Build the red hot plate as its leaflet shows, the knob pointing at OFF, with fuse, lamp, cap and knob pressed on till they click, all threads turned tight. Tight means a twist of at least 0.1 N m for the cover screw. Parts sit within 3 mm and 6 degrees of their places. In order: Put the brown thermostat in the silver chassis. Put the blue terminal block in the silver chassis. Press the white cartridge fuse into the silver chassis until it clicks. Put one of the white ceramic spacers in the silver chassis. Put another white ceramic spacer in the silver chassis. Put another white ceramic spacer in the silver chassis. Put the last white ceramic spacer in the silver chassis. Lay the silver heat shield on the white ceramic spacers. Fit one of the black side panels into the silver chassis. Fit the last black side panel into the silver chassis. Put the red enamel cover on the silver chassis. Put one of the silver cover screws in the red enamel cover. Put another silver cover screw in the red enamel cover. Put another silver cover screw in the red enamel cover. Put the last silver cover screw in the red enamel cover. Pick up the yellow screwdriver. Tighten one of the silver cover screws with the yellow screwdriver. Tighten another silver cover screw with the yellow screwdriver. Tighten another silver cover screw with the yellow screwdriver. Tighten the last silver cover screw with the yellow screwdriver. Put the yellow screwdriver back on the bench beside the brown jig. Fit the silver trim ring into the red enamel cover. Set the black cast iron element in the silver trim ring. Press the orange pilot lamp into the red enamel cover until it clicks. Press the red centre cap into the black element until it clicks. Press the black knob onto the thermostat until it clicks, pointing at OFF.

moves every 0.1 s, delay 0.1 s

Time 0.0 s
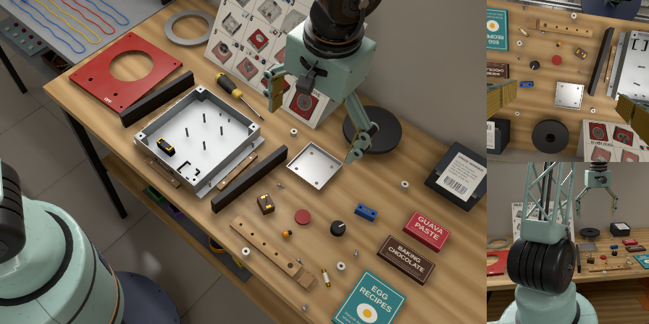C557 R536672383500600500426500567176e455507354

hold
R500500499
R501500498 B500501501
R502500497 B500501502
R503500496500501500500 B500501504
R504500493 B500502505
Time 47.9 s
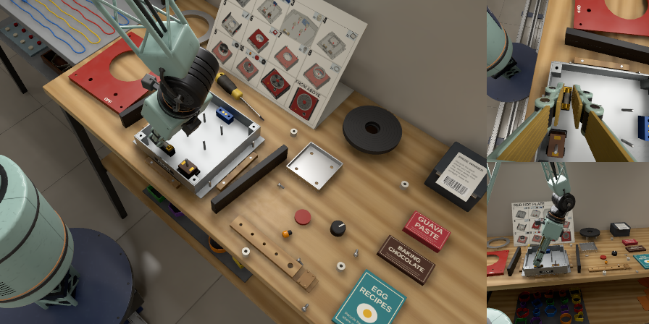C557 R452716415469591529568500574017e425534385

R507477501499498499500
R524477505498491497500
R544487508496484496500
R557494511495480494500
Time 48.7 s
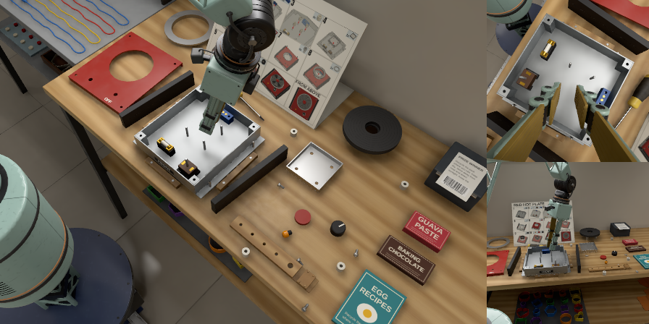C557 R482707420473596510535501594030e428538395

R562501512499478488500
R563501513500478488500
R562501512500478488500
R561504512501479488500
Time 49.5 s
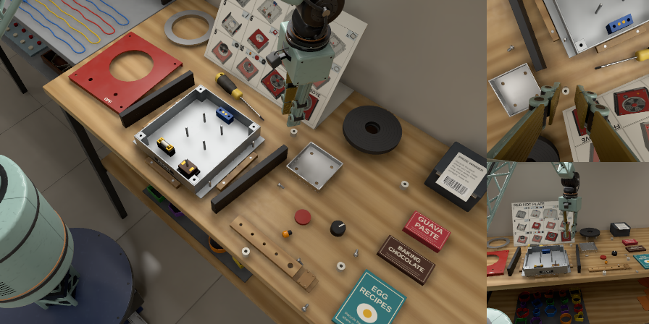C557 R532710428496600499474500597030e447553405

R504524501
R500512500
hold
hold
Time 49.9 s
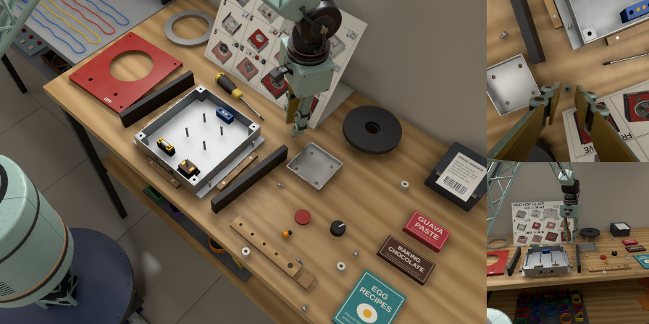C557 R536721429499600500470500595030e451558406

R500500500
R500502500
R500509499
R501515499
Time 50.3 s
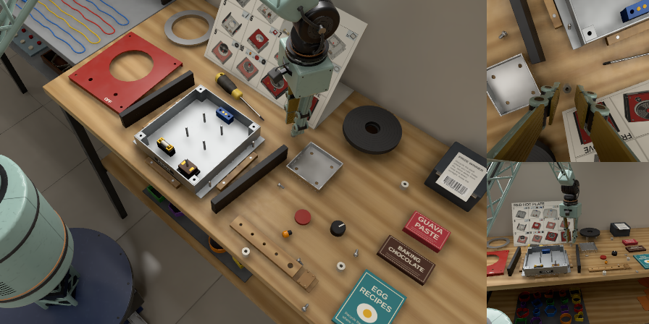C557 R536721429500600500470500595030e451557406

R501516499
R500511500
R500506500
hold
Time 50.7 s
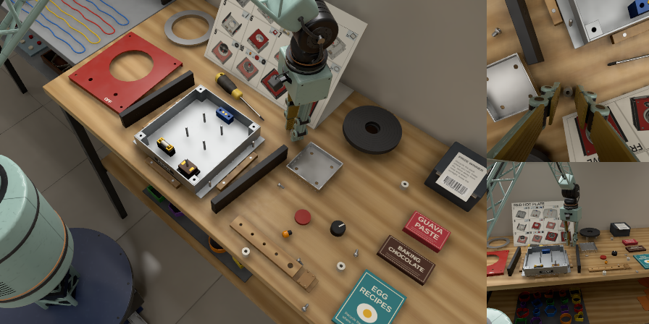C557 R536727429500600500470500595030e454560407

hold
hold
R499500500500500500480
hold
R500500500
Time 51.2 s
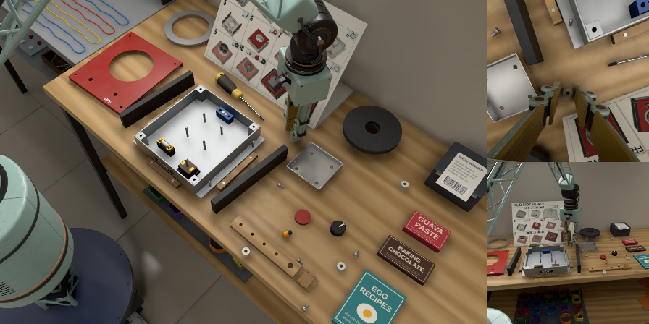C557 R536727429500600500470500595029e454560407

hold
hold
hold
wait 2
R500487500
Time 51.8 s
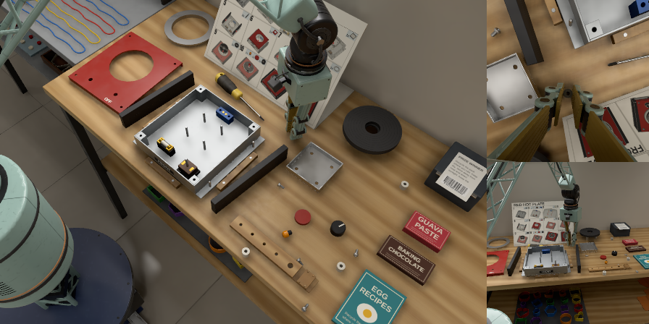C557 R536727429500600500470500595017e454560407

R497472500
R486459502
R473457504
R455467506
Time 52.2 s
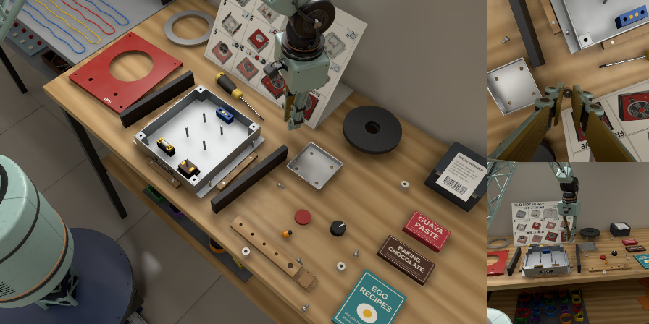C557 R532714429501600500470500595017e447554405

R442482508
R437493509
R434494508
R435494508
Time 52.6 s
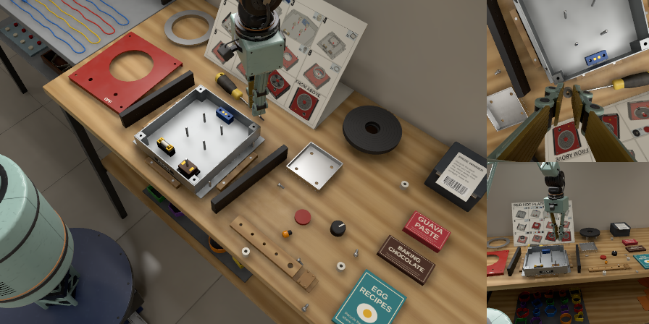C557 R507707433503600500470501595017e429540406

R436496508
R443503508
R453511506500500503500
R473518503
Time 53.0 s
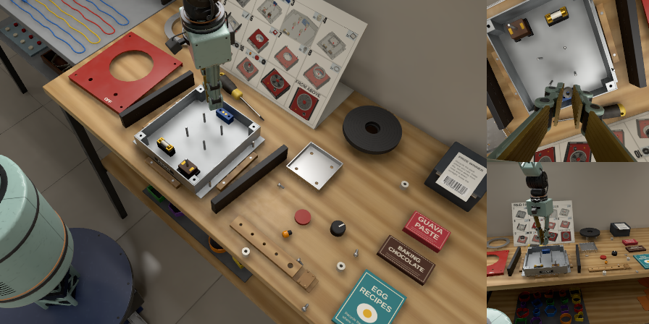C557 R483706437503600500470501595017e412530407

R490521501
R499515500
hold
hold
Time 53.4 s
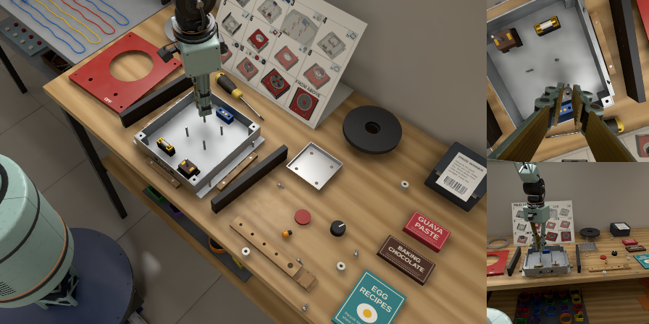C557 R476713437500600500470500595017e414532410

hold
R499504501
R499508501
R500512501
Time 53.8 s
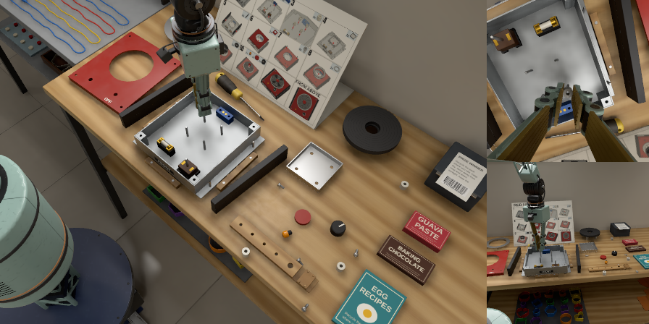C557 R476714438500600500470500595017e414532410

R500513500
R500516500
R500518500
R500516500
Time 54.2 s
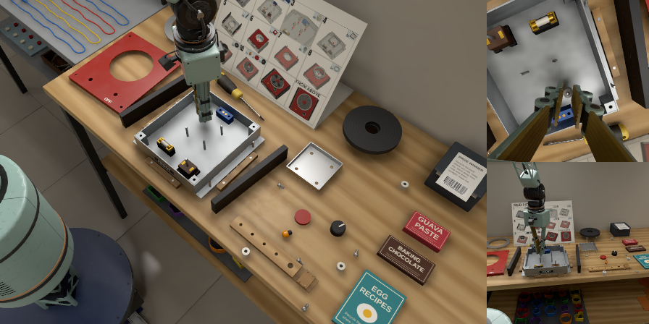C557 R476720438500600500470500595017e419535412

R500511500
R500505500
hold
hold
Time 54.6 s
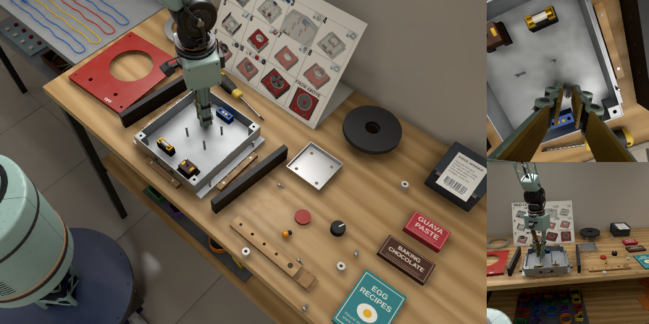C557 R476724438500600500470500595017e422537413

R500501500500500500513
hold
hold
hold
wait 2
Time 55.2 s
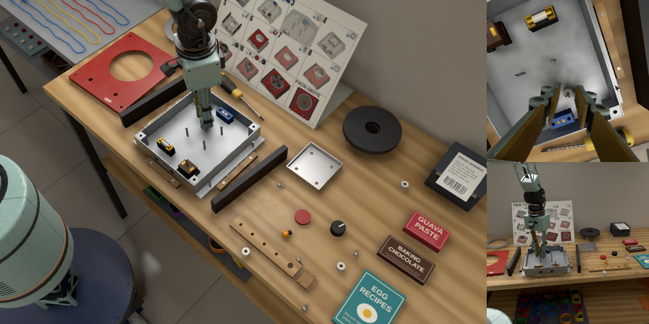C557 R476725438500600500470500595030e422538414

R500493500
R500480500
R500463497
R502449493500499500500
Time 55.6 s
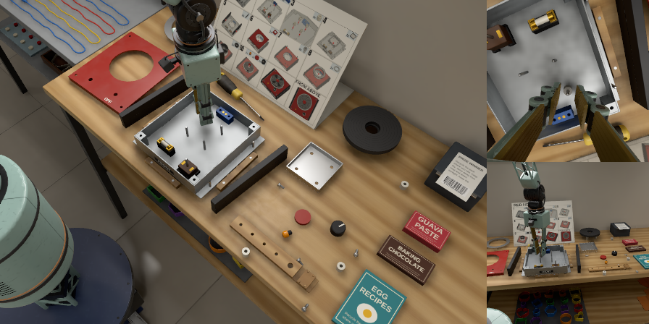C557 R476719438501600500470500595030e419535412

R507448480500497500500
R512459461499494501500
R517476446499491501500
R520489438499490501500
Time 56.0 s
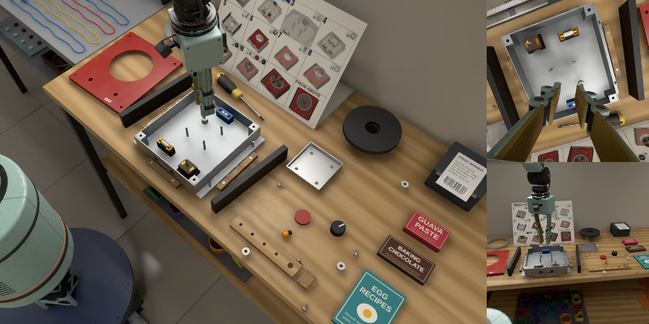C557 R480699425501600500463500593030e406526401

R520498436499490501500
R520501435498490500500
R519500434498490499500
R520500435497490499500
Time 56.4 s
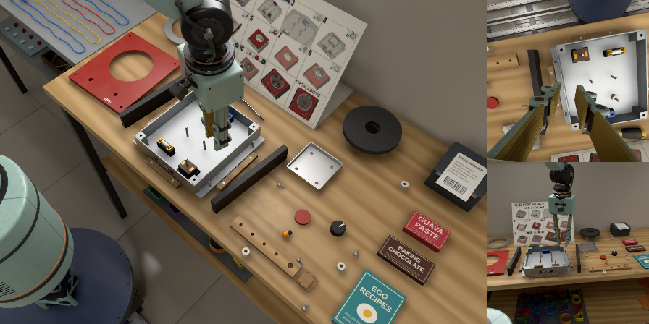C557 R488697398500600502449498586030e408525387

R520501435497490500500
R520501435497490500500
R520502434497490499500
R519505435497490499500
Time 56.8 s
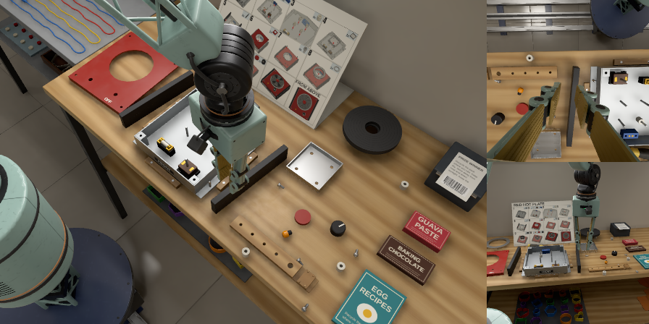C557 R495697373500600503438498578030e413528374

R517513443497491499500
R513524455497493499500
R509535470496495499500
R505542483
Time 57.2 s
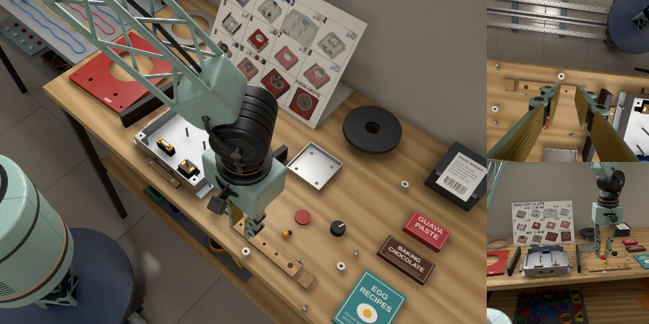C557 R502702349500600503428498569030e421533362

R502540493497499499500
R500533498
R499521499
hold
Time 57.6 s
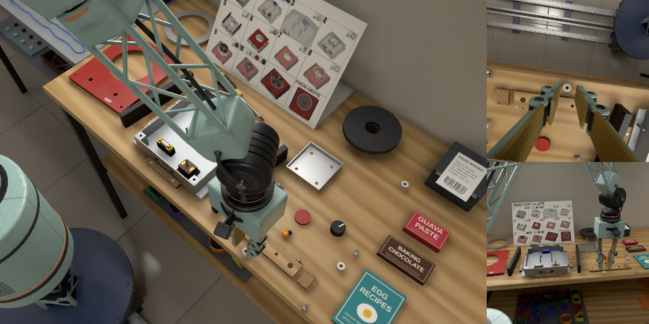C557 R503720345499600501426499568030e433540358

R500502500
hold
hold
hold
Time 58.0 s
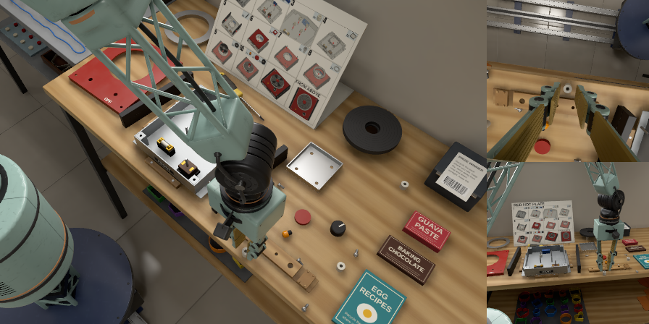C557 R503721345500600500426500568030e434541358

R500508500
R500515499
R500516499
R500511500
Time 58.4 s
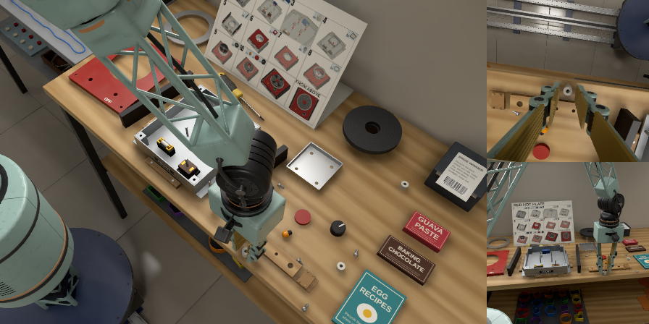C557 R503724345500600500426500568030e436543358

R500506500
R500502500
hold
hold
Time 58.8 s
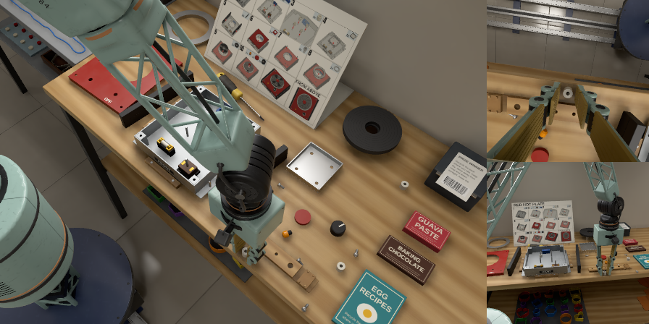C557 R503727345500600500426500568030e438545357

R500500500500500500480
hold
hold
hold
hold
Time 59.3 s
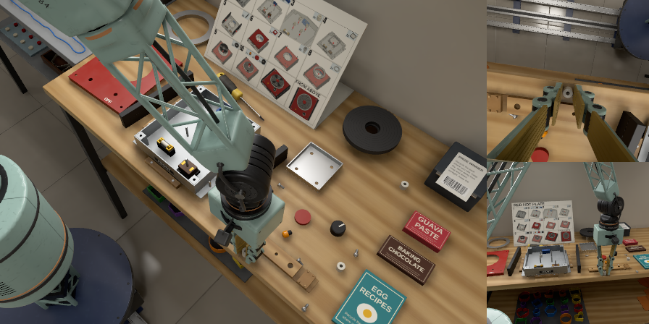C557 R503727345500600500426500568017e438545357

hold
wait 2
R500488500
R500474502
R497461512
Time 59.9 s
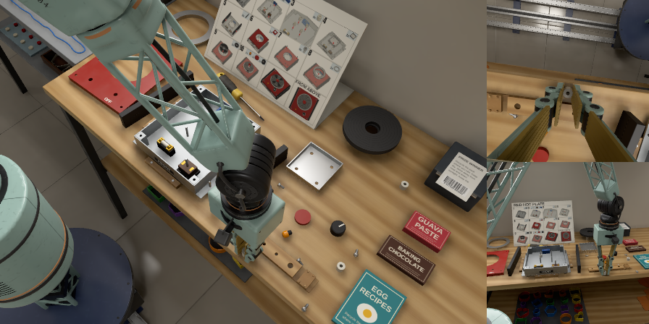C557 R503726345500600500426500568016e437544358

R495458525
R491468542
R489484554
R489494561
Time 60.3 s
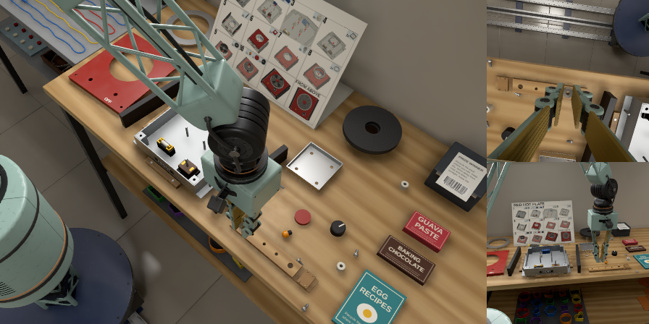C557 R501709355501600499426502568016e425534366

R488496562
R487497563
R487497563
R487496562
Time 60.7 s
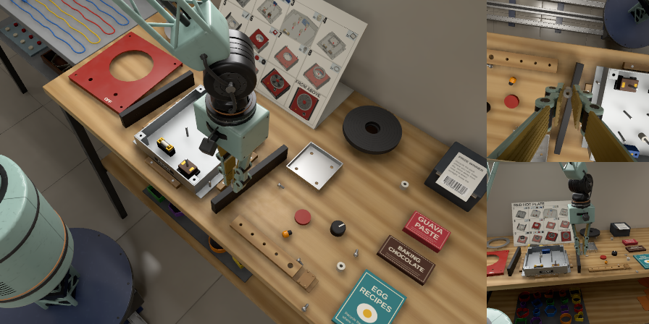C557 R497707378501600498426502568016e420531380

R487497562
R487497562
R488499561
R489506553
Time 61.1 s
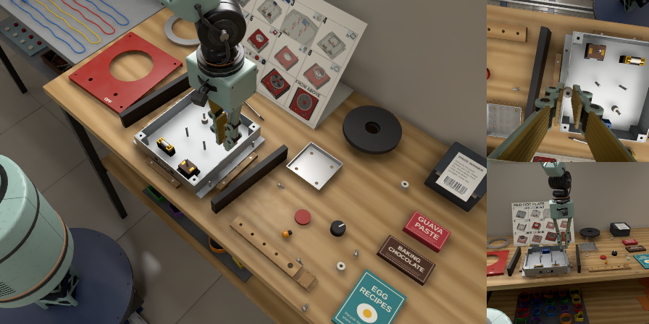C557 R492705405501600498426502568016e416530394

R491514543
R495520525
R498520509
R500514501
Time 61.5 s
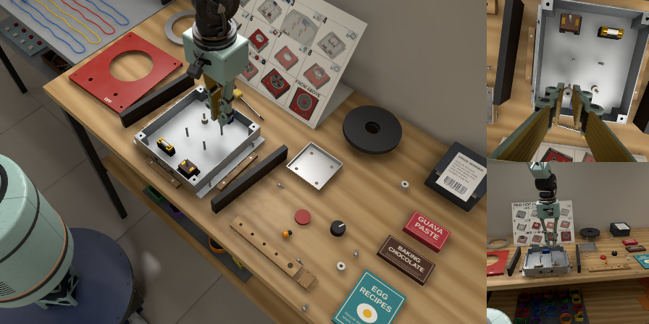C557 R488709427500600498426502568016e418533404

hold
hold
hold
R500504501
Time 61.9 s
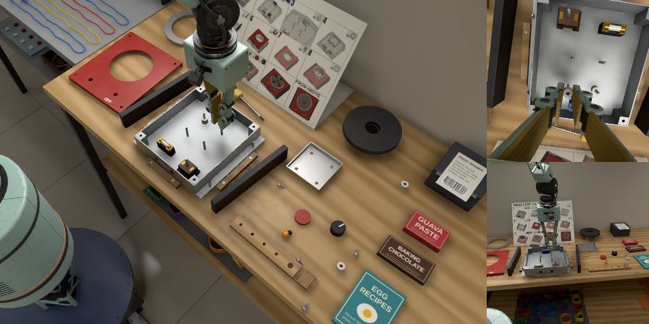C557 R488713427500600500426500568016e420534404

R500508501
R500512500
R500513500
R500516500
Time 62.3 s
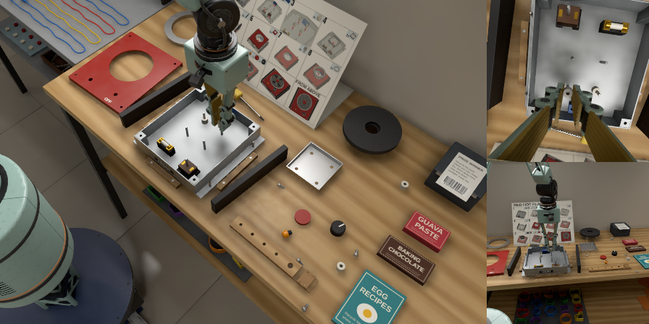C557 R488716427500600500426500568016e423536405

R500518500
R500516500
R500511500
R500505500
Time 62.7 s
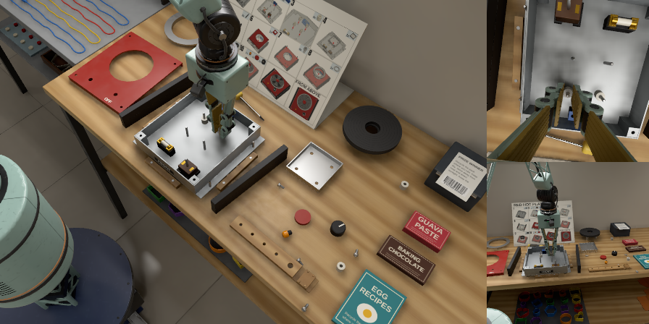C557 R488723427500600500426500568016e428539406

hold
hold
R499501500500500500514
hold
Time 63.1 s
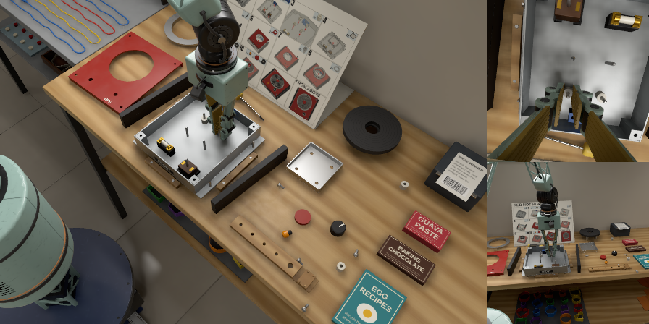C557 R488724427500600500426500568016e428540407

hold
R500501500
hold
hold
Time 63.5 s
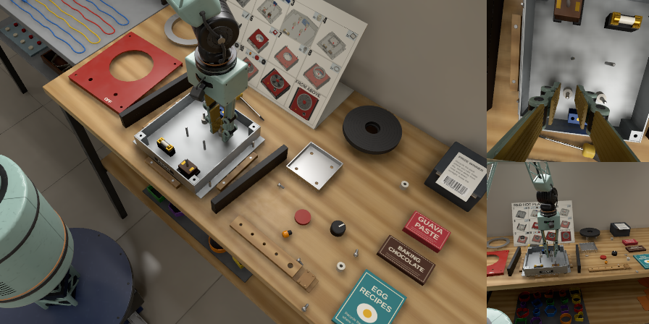C557 R488725427500600500426500568030e429540407

R500493500
R500481500
R501466498
R503454496
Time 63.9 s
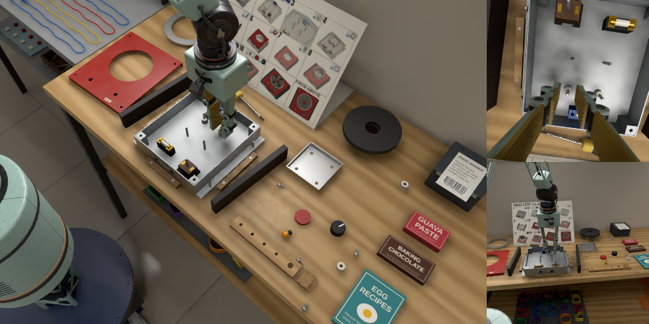C557 R488719427501600500426500568030e426538406

R510451487
R521457474
R531471461
R535486454
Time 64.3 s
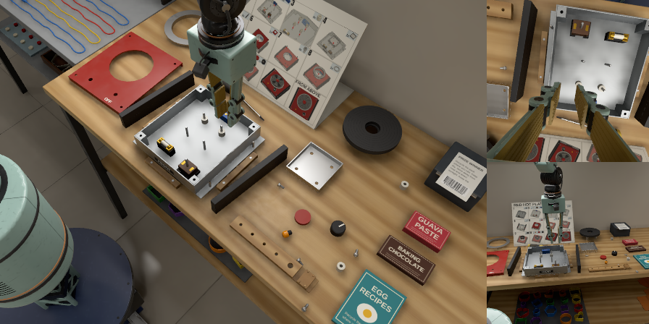C557 R494699419501600501426500567030e414530398

R538497450
R539501449
R539501449
R539501450
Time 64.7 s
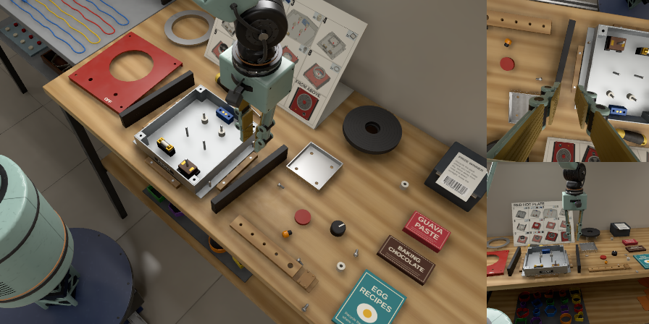C557 R508697400499600502426499567030e422533387

R539501449
R538501449
R539501449
R539501449
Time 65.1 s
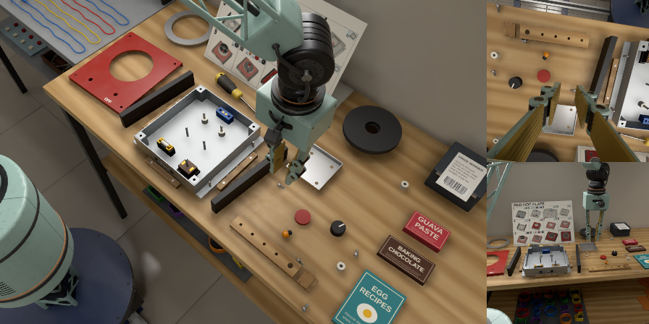C557 R526697376499600502426498567030e432539377

R539501449
R539501449
R538504450
R537509451
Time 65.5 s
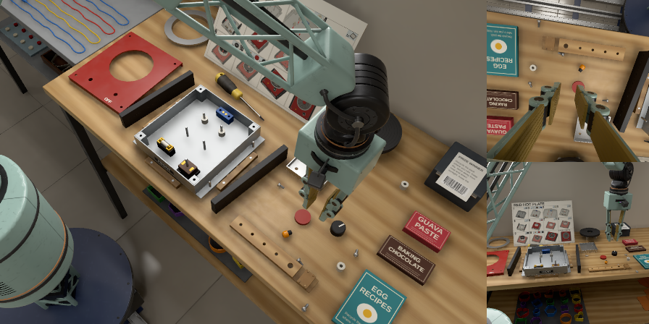C557 R542697354499600502426498567030e443547365

R532518458
R524528469
R514536481
R507540490
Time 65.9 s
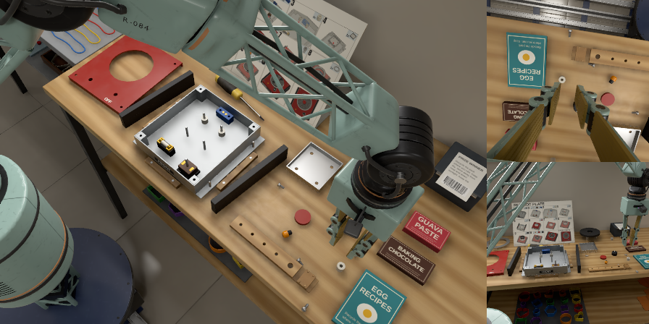C557 R554705338498600502426498567030e455559356

R503537495
R501530498
R500519499
R500508500
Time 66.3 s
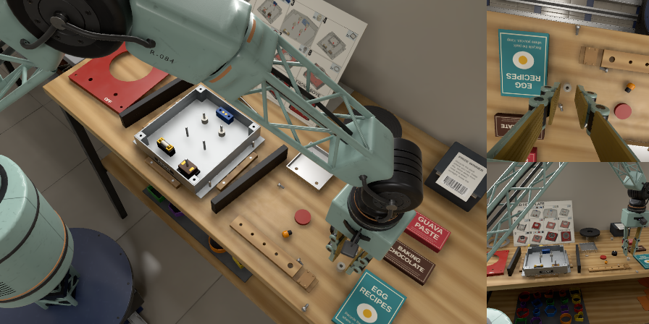C557 R555720336499600501426499567030e461566353

R500501500
hold
hold
R500508500
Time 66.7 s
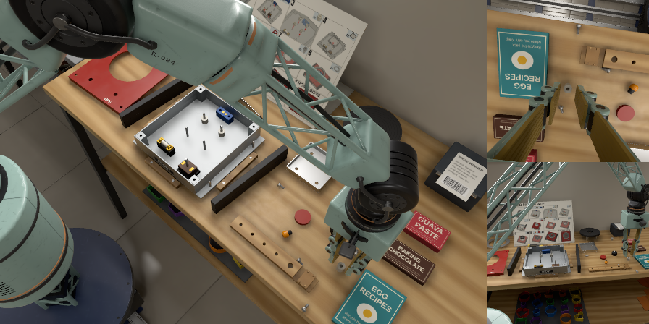C557 R555721336500600500426500568030e461567354

R500515500
R500517500
R500512500
R500506500
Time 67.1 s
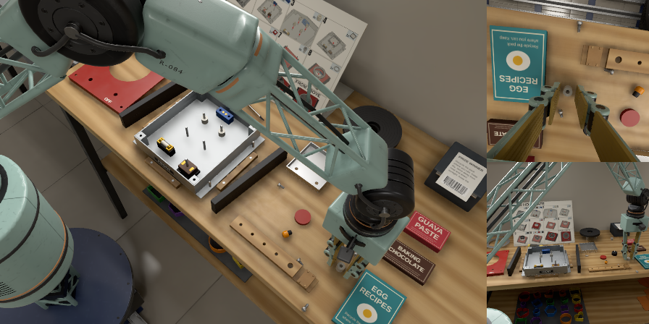C557 R555726336500600500426500568030e463569353

hold
hold
hold
R500500500500500500479
hold
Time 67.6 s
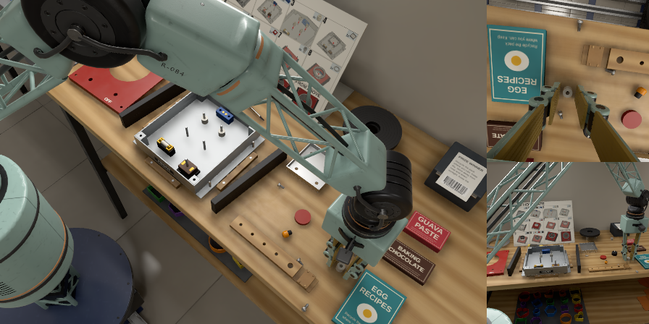C557 R555727336500600500426500568030e464570353

hold
hold
hold
hold
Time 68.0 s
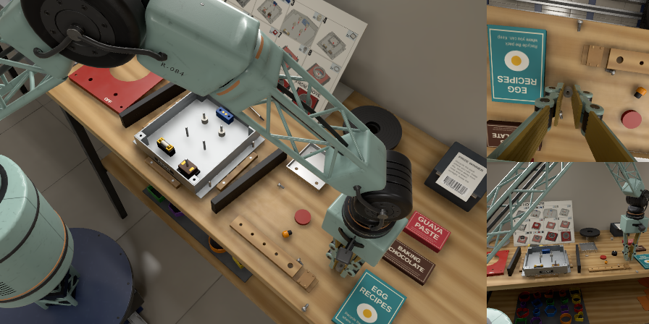C557 R555727336500600500426500568016e464570353

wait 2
R500487500
R497472503
R485463514
R473466527
